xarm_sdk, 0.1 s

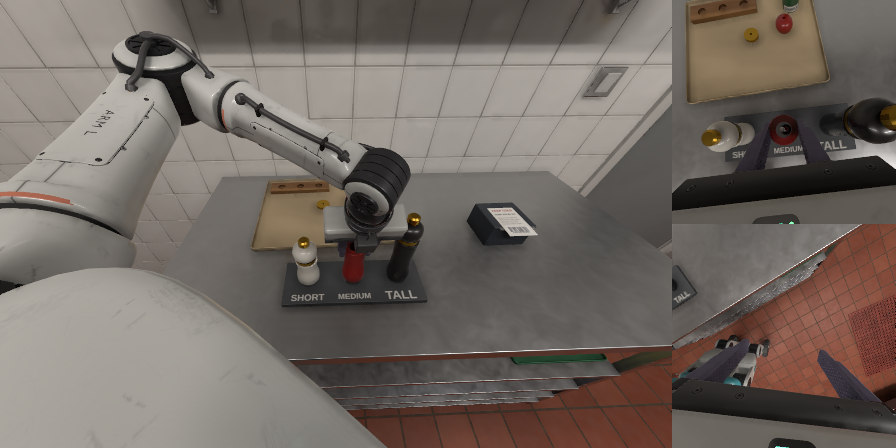R 396 -351 324, 0 0 -100, 0 -100 0, 128. L 426 206 120, 30 25 -92, 63 -77 0, 46. Base. Head 36 43. Camera 137 49 504, 59 43 -68, 59 -81 0
right.set_servo_cartesian([395.8, -350.7, 324.3, -180.0, 0.0, 0.0])
right.set_gripper_position(850)
left.set_servo_cartesian([426.0, 206.0, 120.3, -180.0, -22.9, 39.4])
left.set_gripper_position(303)
base.move(0.0, 0.0, 0.0)
head.move(35.8, 43.1)

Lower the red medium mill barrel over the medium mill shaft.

right.set_servo_cartesian([395.8, -350.8, 324.3, -179.9, 0.0, 0.0])
left.set_servo_cartesian([427.2, 205.8, 114.5, -180.1, -23.0, 39.4])
left.set_gripper_position(236)
